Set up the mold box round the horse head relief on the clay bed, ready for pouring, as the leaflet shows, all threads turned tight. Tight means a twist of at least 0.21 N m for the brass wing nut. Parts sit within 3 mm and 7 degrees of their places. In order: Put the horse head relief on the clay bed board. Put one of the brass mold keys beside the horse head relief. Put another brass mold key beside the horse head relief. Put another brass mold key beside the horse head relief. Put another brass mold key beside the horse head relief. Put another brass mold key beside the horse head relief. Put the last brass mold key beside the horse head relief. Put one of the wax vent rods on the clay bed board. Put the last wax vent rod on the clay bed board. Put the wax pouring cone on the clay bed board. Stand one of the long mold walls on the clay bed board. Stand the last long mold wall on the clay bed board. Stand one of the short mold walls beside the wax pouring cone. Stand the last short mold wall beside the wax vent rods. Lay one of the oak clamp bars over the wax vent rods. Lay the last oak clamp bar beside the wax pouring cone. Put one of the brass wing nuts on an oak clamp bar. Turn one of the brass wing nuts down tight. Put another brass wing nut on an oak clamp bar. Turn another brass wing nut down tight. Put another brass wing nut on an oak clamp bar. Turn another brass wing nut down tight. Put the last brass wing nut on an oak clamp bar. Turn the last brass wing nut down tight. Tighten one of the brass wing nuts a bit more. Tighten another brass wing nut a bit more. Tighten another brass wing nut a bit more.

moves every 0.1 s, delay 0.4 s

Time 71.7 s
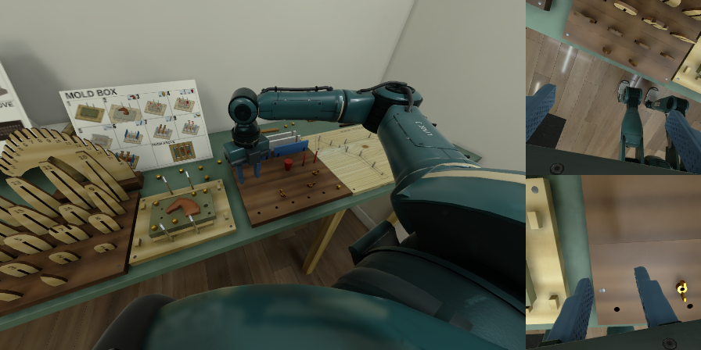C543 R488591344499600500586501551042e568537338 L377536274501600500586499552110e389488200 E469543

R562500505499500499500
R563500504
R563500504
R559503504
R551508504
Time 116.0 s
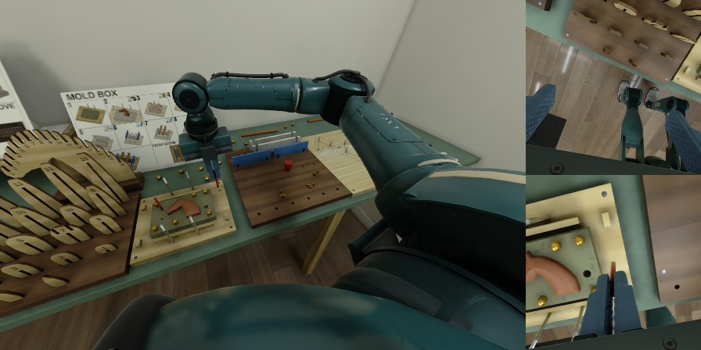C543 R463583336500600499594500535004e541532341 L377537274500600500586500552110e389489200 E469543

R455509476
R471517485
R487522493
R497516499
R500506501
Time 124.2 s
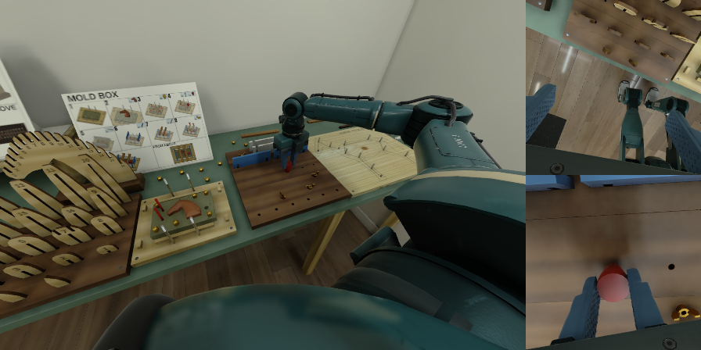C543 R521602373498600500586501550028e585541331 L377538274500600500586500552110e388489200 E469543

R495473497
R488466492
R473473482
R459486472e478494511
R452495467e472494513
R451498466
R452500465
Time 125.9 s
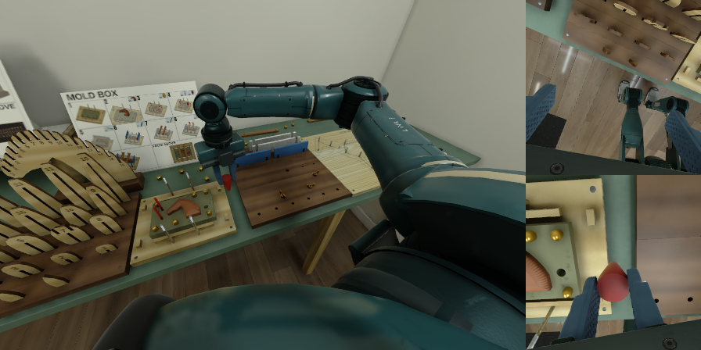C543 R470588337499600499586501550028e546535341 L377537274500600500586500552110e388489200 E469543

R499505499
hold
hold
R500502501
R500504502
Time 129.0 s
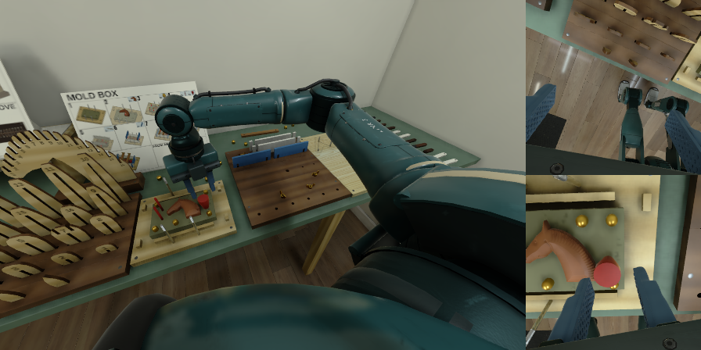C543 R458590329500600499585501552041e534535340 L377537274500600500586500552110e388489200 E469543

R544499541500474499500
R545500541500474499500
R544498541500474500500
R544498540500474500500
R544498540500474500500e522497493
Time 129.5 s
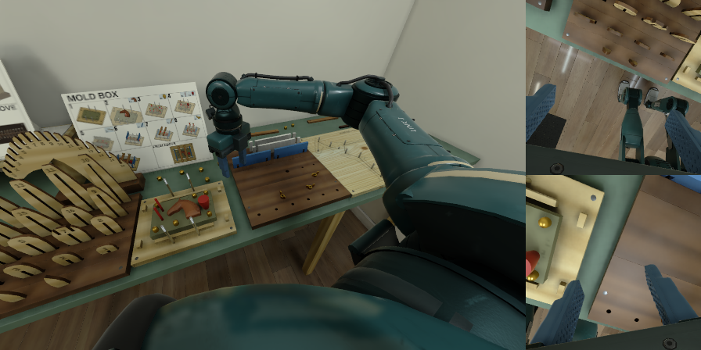C543 R480585350499600500554501584062e556535340 L377538274500600500586500552110e388489200 E469543

R543499540500475500500
R543498540500475500500
R543499539500475499500
R541499537500476500500
R531503529501481500500
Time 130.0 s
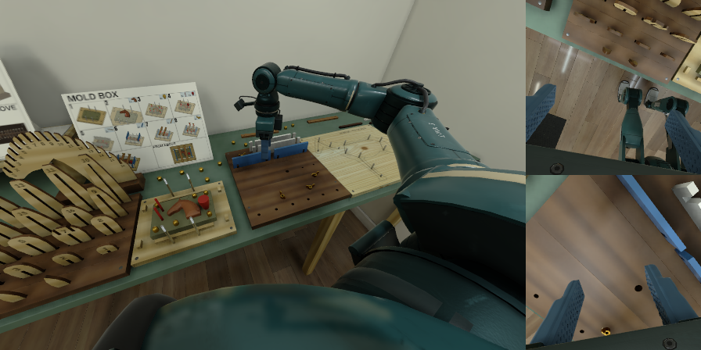C543 R503584371499600499510501599062e571536337 L377538274500600500585500552110e388489200 E469543

R520506519501487500500
R509505510
hold
hold
hold
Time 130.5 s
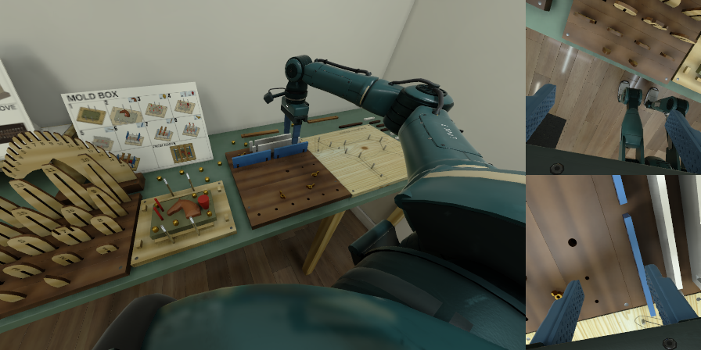C543 R524584391498600499469501595062e575536335 L377537274500600500586500552110e388489200 E469543

hold
R500500500500499500500
B504502499
B516506498
B531511496
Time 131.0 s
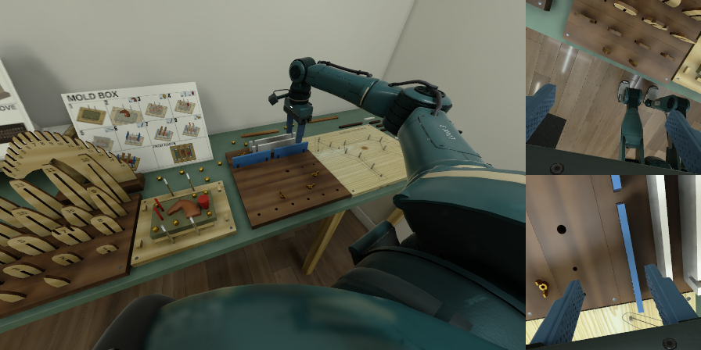C543 R527585393498600499464500593062e575537335 L377537274500600500586500552110e388489200 E469543

B541515495
B543516494
B535513495
B520507497
hold
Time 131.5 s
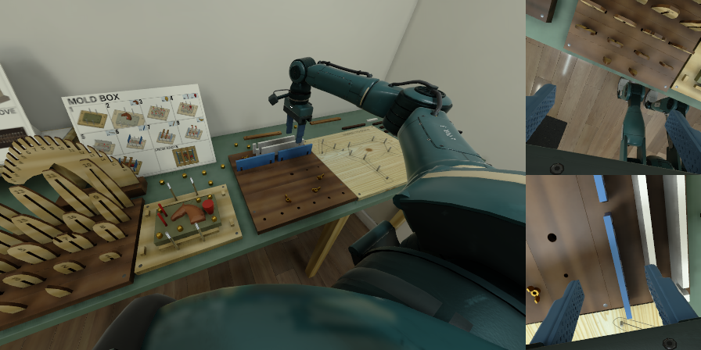C543 R527585393498600500463500593062e577537334 L377537274500600500586500552110e390489199 E468543

hold
hold
hold
hold
hold
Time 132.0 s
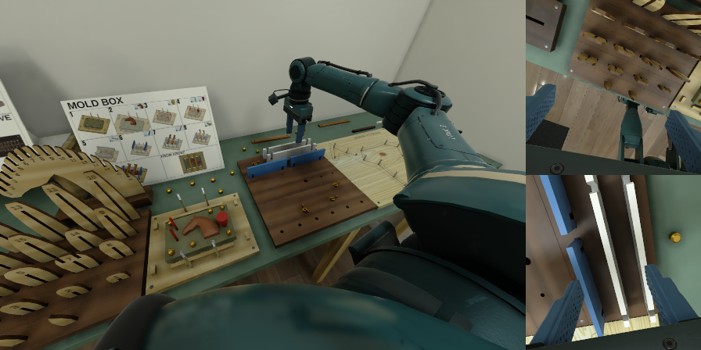C543 R527585393499600499463500593062e575537335 L377538274501600500586500552110e388489200 E469543

R500501500
R500510500
R500517499
R500514499
hold
hold
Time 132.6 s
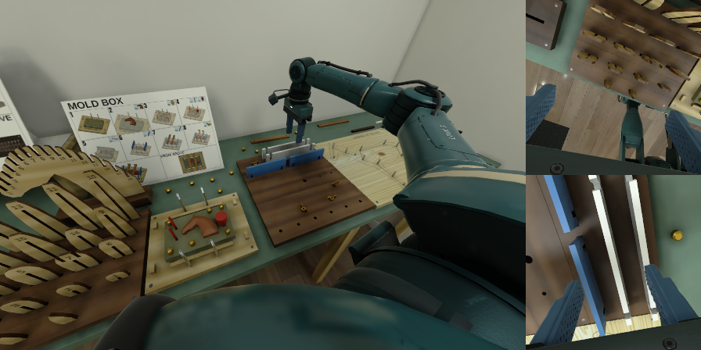C543 R527585393498600499463500593062e575537335 L377537274500600500586500552110e388489200 E469543

hold
R499510500500500500464
R499520500
R499523501
R500519501
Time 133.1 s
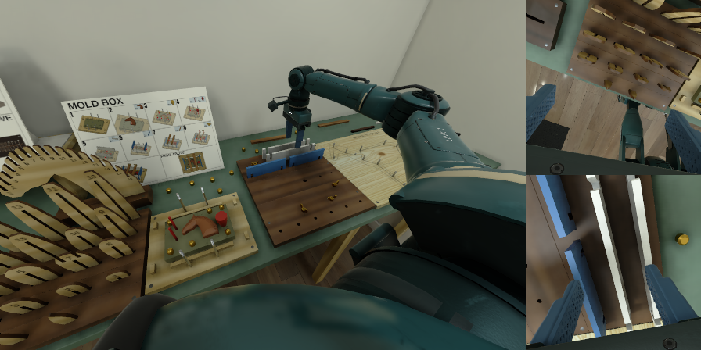C543 R527590393498600499463500593062e576538335 L377538274500600500586500552110e388489200 E469543

R500516500
R500515499
R499509500
R500503500500500501500
R500500500
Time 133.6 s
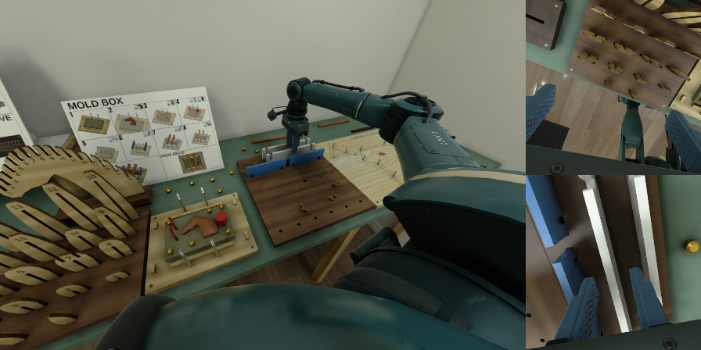C543 R526599393499600499463500593029e575541335 L377537274500600500586500552110e388489200 E469543

R500500500500500500474
hold
hold
hold
hold
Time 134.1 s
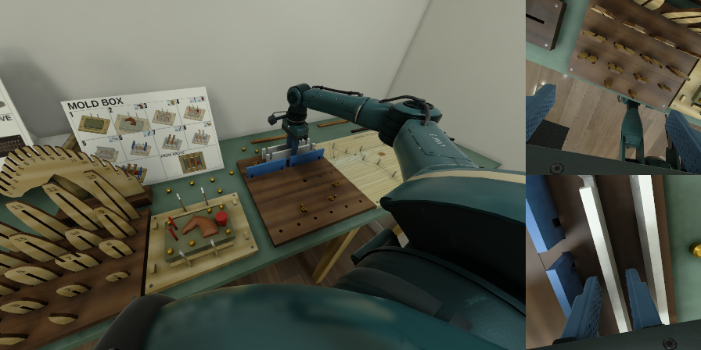C543 R526602393498600499463500593026e575543335 L377537274500600500586500552110e388489200 E469543

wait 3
R500492500
R500482500
R499468498
R496458493e504483499 Le500500500
R490455480
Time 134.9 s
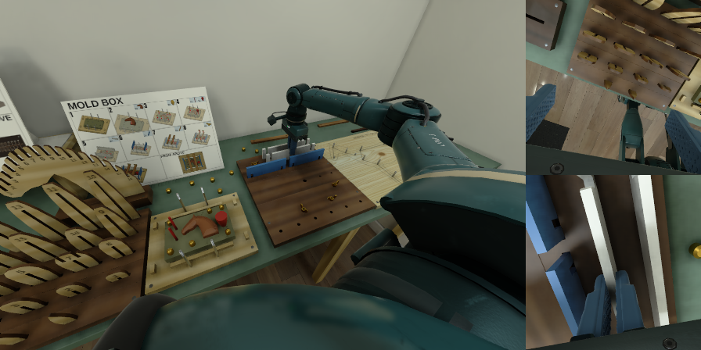C543 R526602393498600499463500593007e575543335 L377537274500600500586500552110e388489200 E469543

R483460466
R477475454
R473488448
R471497445
R469500445e498499501
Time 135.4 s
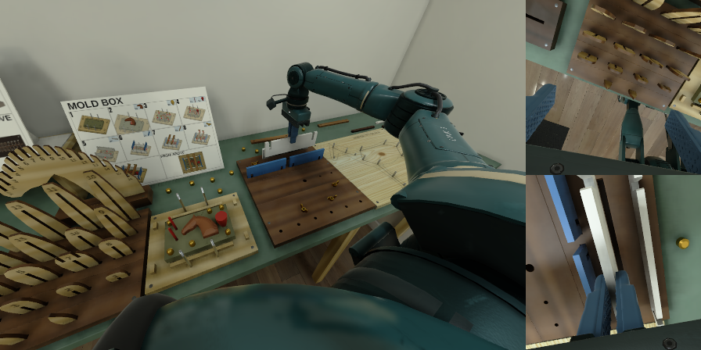C543 R525588391498600500463499593007e577537334 L377537274500600500586500552110e388489200 E469543

R465501446e489497505
R460501449500500500500e479497509
R455501454e470497512
R452501460e462495513
R447500464
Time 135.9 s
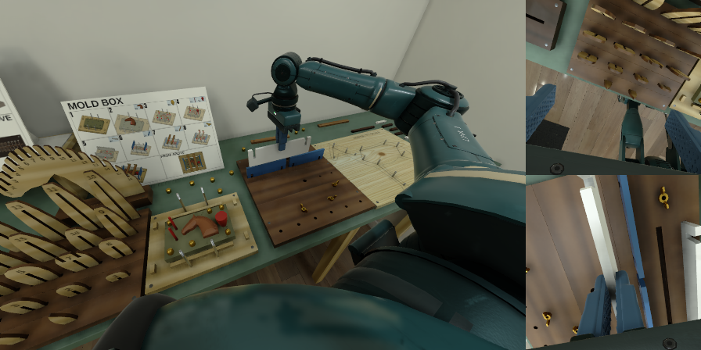C543 R511578363499600500463500593007e580536333 L377538274500600500586500552110e388489200 E469543

R445500468
R443500473
R442501477
R442503479
R447508480e446499494
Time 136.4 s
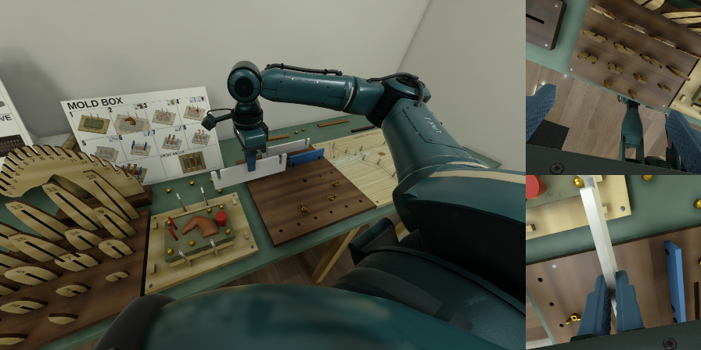C543 R487578340499600500463500593007e563533339 L377537274500600500586500552110e388489200 E469543

R460517485
R474525491
R488529496
R495526499
R499516500
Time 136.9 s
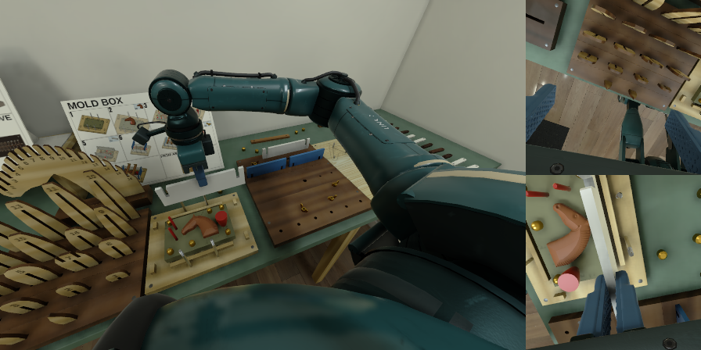C543 R458580327500600499463501593007e532533340 L377537274500600500586500552110e388489200 E469543

R500506500
hold
hold
R499501501499501501500
R499503501499501502500
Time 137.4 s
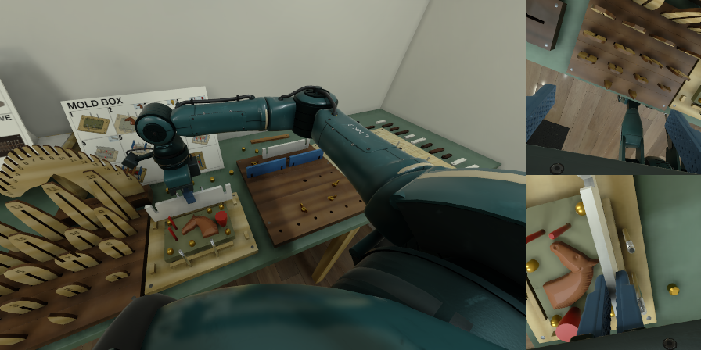C543 R450592324499600499463501593007e525538338 L377537274500600500586500552110e388489200 E469543

R499505501
R500505500
R501504499
R501502498
R501502499
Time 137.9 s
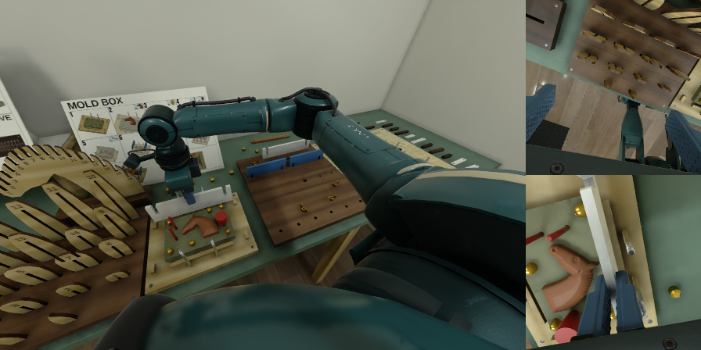C543 R450593325498600498464501593007e526539339 L377537274500600500586500552110e388489200 E469543

R500503499
R502503500499500500500
R503502501
R502502501500500499500
R501503500501500497500
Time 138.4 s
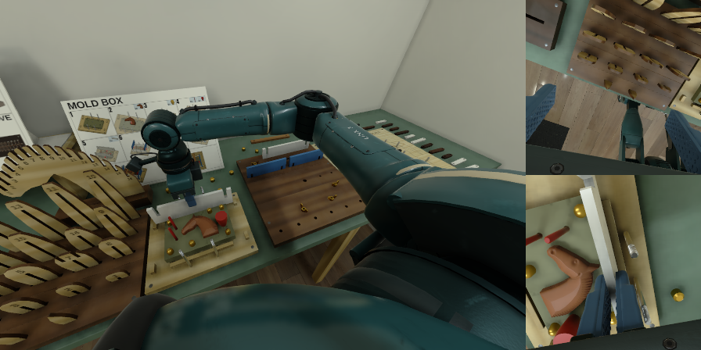C543 R450595324497600498464501593007e526540339 L377537274500600500586500552110e388489200 E469543

hold
R502501501
hold
R502501501
R502501501
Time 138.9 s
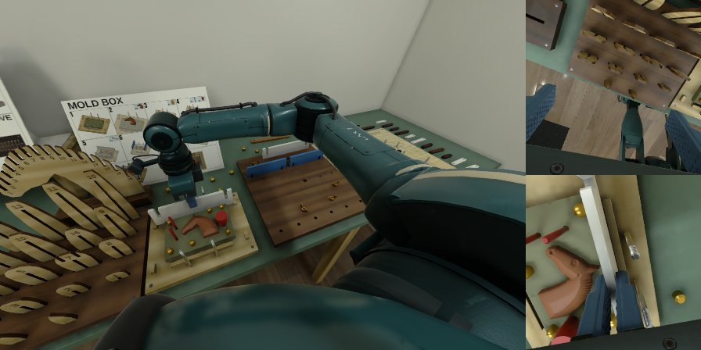C543 R450596324498600498463501593007e526541339 L377537274500600500586500552110e388489200 E469543

R502498501
R501494501
R501491501
R501492501
R499495500
hold
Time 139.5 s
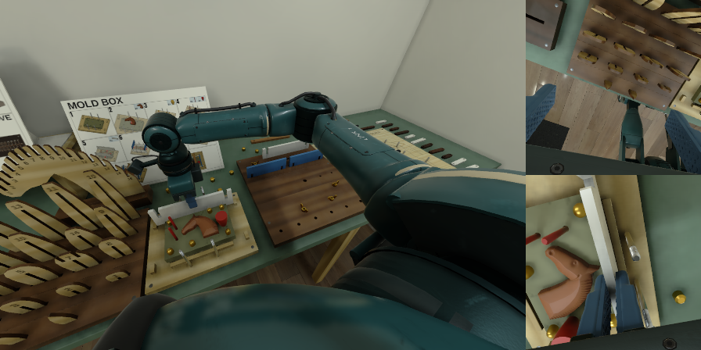C543 R450596324498600498463501593007e526541339 L377537274500600500586500552110e388489200 E469543

hold
hold
R500499501500500501500
R499499501499500502500
R499502501
R500505500
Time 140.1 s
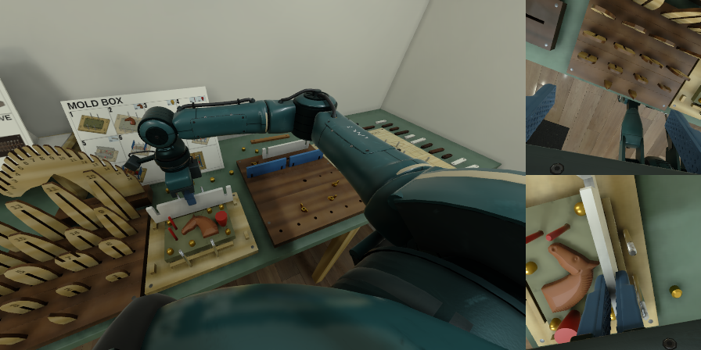C543 R450594324499600498464501593007e525540338 L377537274500600500586500552110e388489200 E469543

R501504499e500499500
R501502498e500498500
R501502499e500500500
R501504500e500502500
R502503500e504500501
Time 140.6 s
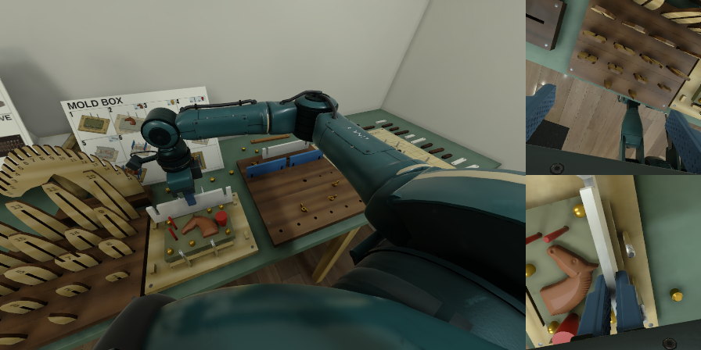C543 R450595325497600497464501593007e526540339 L377537274500600500586500552110e388489200 E469543

R503502501
R502503501500500500500
R500504500500500499500
hold
hold
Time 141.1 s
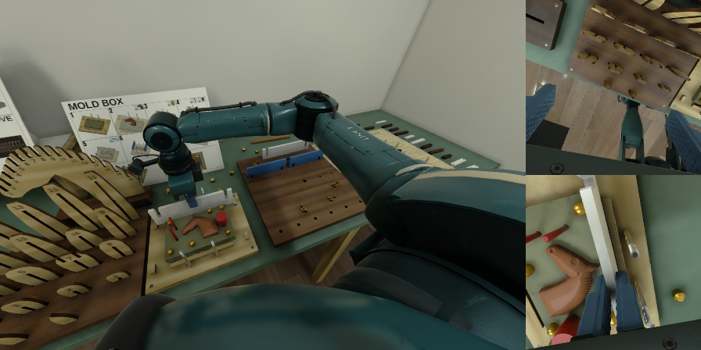C543 R451596324498600498464501593007e527540339 L377538274500600500585500552110e388489200 E469543

hold
R499498500
R499495500
R499492500
R499492500
R499495500
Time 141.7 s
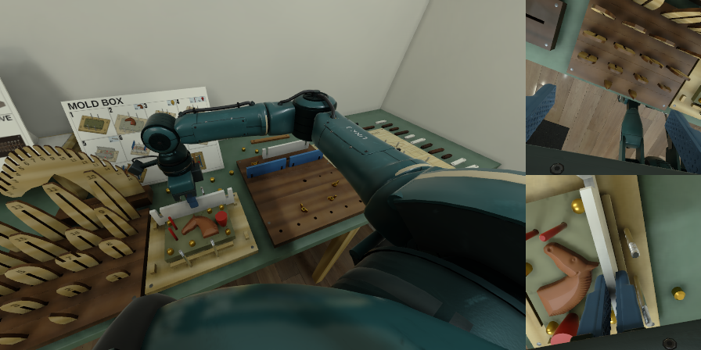C543 R451597325500600499464501593007e525540338 L377537274500600500586500552110e388489200 E469543

hold
hold
R499499500500500501500
R498500500500501502500
R499502501
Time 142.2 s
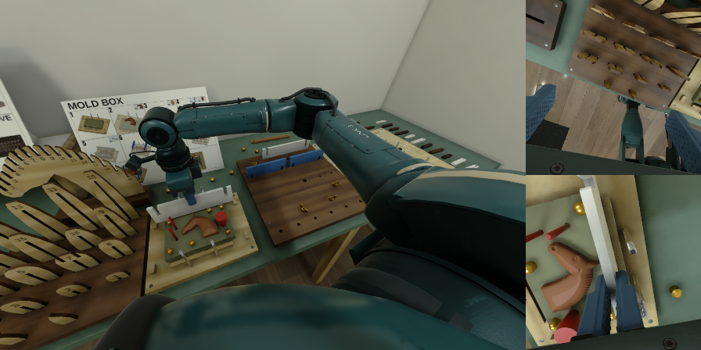C543 R451594324499600498464501593007e526539338 L377537274500600500586500552110e388489200 E469543

R500504500
R500504499
R500503498
R500502499
R501503499
R502503500499500500500
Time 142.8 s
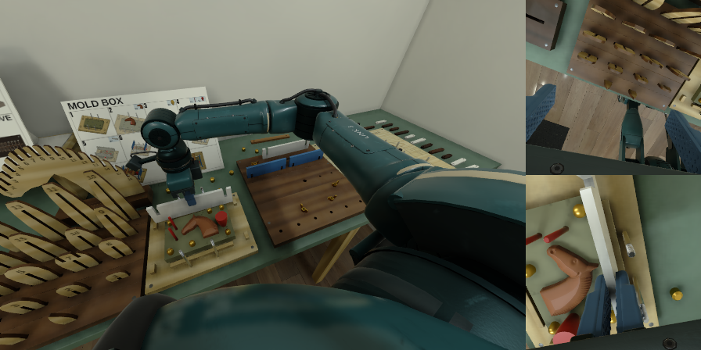C543 R450595324497600498464501593007e526540339 L377537274500600500586500552110e388489200 E469543

R503502501
R502502501500500499500
R502503500501500498500
hold
hold
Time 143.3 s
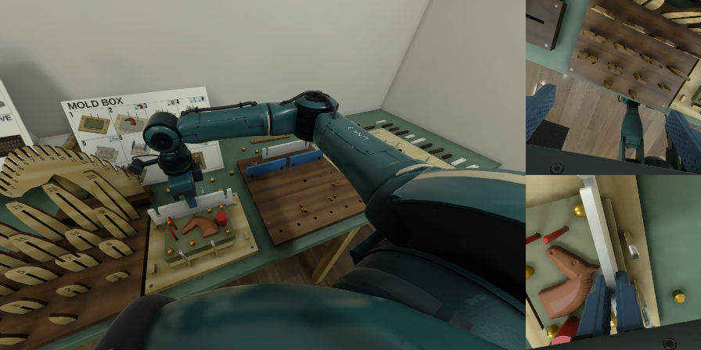C543 R450596324497600498464501593007e527540339 L377538274500600500586500552110e388489200 E469543

R502501501
hold
R502500501
R501497501
R501494501
R501492501
R501492501
R499494500500500499500
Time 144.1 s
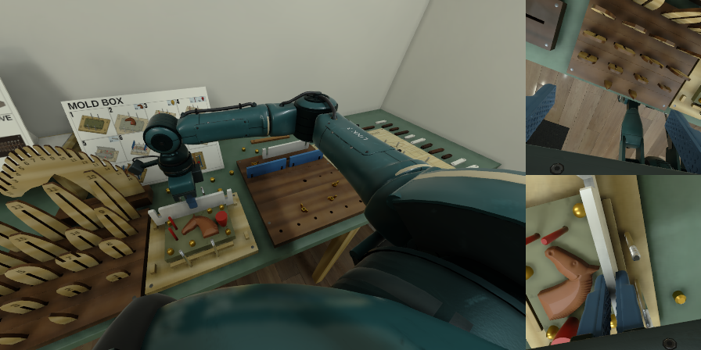C543 R450597324498600498464501593007e526541339 L377538274500600500586500552110e388489200 E469543

hold
hold
hold
R500500500500500501500
R499500501499500502500
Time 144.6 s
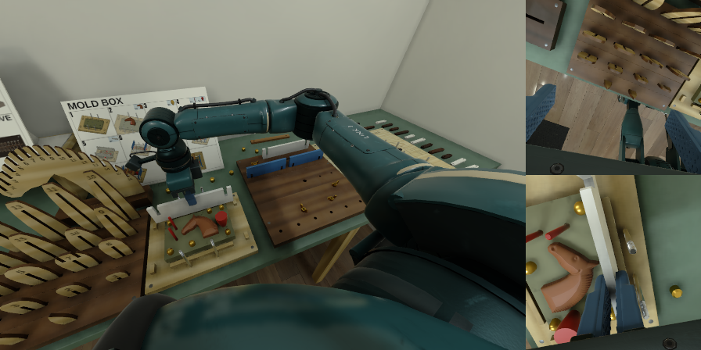C543 R451594324499600498464501593007e526539338 L377537274500600500586500552110e388489200 E469543

R499502501
R500504501
R501504499
R501502498
R500502498
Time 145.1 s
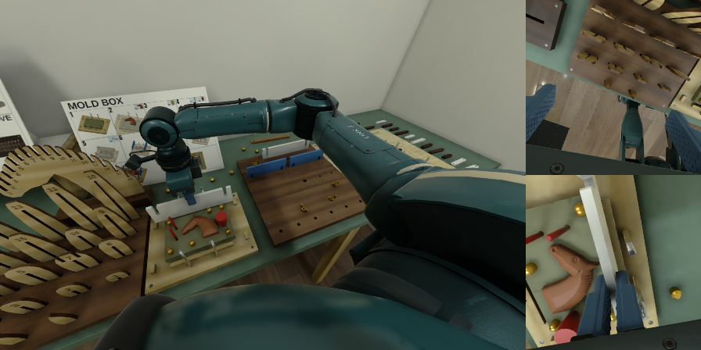C543 R450594325497600498464501593007e526539339 L377537274500600500586500552110e388489200 E469543

R500503499
R502503500
R503502501
R503502501500501499500
R502504501501500498500
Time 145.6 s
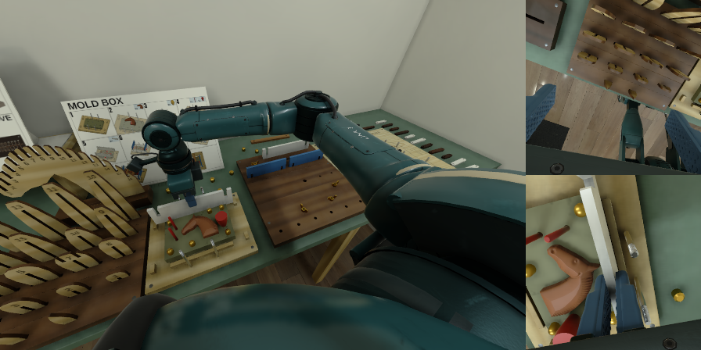C543 R450595324497600498464501593007e526540339 L377537274500600500586500552110e388489200 E469543

R502503501501500497500
R502502501
hold
hold
R502497501
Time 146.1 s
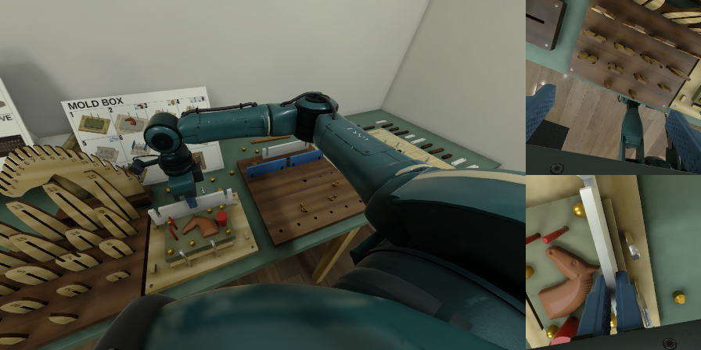C543 R451597324497600498464501593007e527541339 L377538274500600500586500552110e388489200 E469543

R502494501
R502491501
R501492501
R499494500
hold
hold
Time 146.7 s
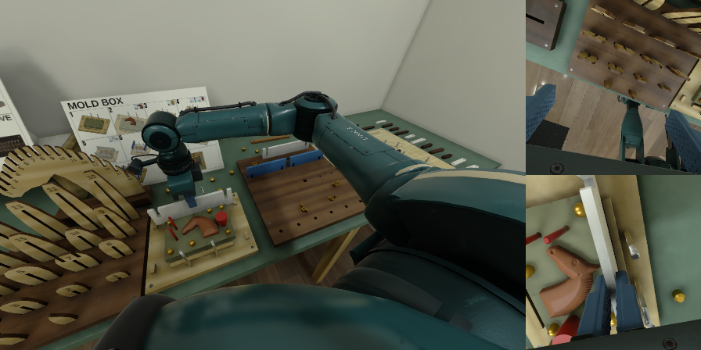C543 R450596324498600498464501593007e526541339 L377538274500600500586500552110e388489200 E469543

R500500500
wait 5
R499500500500500501500
R497500500499500502500
R497502500
R499504500
R501504499
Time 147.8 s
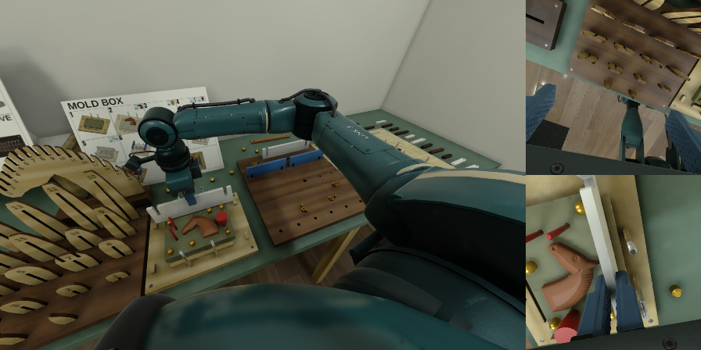C543 R451594324499600498464501593007e526540338 L377537274500600500586500552110e388489200 E469543

R501503498
R501503498
R500503499
R502502500
R503501501
